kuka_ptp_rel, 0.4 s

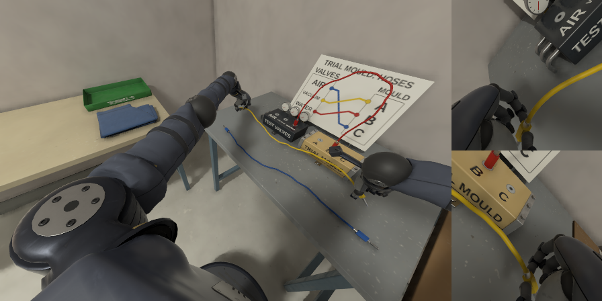R joints 105 31 -117 107 -119 81 -80, 558 -163 56, -6 -13 -99, 93 -36 -1, 2, tips 18 35 105, 19 59 107, 7 45 62, -10 43 56, -22 42 50. L joints 84 21 -64 6 83 -52 -47, 783 415 52, 7 18 -98, -93 36 0, 2, tips 18 -35 105, 20 -59 108, 7 -45 62, -10 -43 56, -22 -42 50. Torso joints 614. Base. Camera 116 47 507, 57 40 -72, 58 -81 0

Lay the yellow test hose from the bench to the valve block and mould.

R: PTP_REL {A1 -0.25, A2 1.96, A3 0.71, A4 1.03, A5 -1.50, A6 -2.40, A7 1.64}
R: GRIP(0.0)
R: SET_thumb({thumb_x -0.8, thumb_y 0.5, thumb_z 0.9})
L: PTP_REL {A1 -0.45, A2 0.41, A3 1.89, A4 1.17, A5 -2.26, A6 -0.06, A7 0.78}
L: GRIP(0.0)
L: SET_thumb({thumb_x 0.0, thumb_y 0.9, thumb_z 0.7})
L: SET_index({index_x -0.8, index_y -0.9, index_z 1.0})
SET_torso({t1 1.0})
